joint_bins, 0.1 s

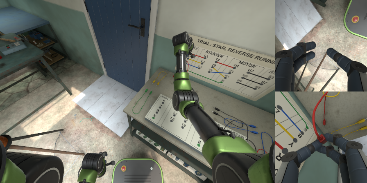R joints 2 51 70 -42 -82 -125, 798 -341 1038, 26 -16 -95, -42 87 -26, 0, tips 0 -6 142, 12 14 147, -12 -3 141. L joints -4 -49 130 4 -94 14, 190 219 695, 43 7 -90, -88 -16 -44, 22, tips 0 20 145, 12 -19 146, -12 -19 146. Torso joints 553. Base. Head 0 53. Camera 107 0 1551, 60 0 -80, 0 -100 0

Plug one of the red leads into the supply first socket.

125 132 131 116 125 114 0 128 128 128 128 128 128 128 128 128 128 128 128 128 128 128 45 128 128 128 128 128 128 128 128 128 128 128 128 128 128 128
